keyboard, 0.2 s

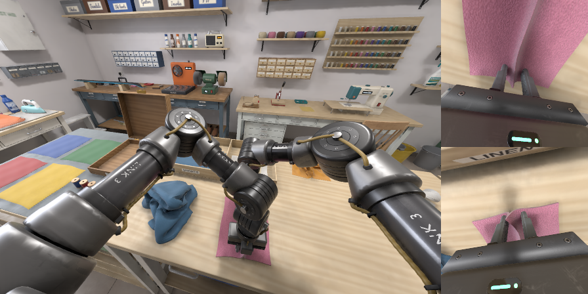R 110 573 412, 0 100 0, 99 0 -15, 28. L 80 573 216, -1 100 0, 99 0 -15, 29. Base. Camera 1450, 0 57 82, 100 0 0

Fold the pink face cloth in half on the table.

R> x1 L> a1 w1 x1
